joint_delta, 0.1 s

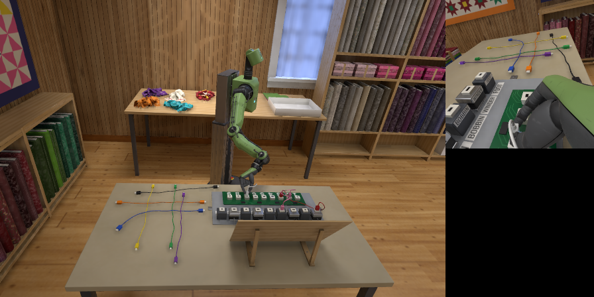R joints 17 56 56 -82 149, 369 -777 897, 34 -61 -71, -90 -43 -6, 1, tips 14 34 124, 18 57 126, 7 44 62, -10 43 56. Torso joints 695. Base. Camera 695 -1941 1801, -34 81 -47, 91 41 6

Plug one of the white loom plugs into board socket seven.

R498497507493500499t503517494i501482493r500500500 B500500500
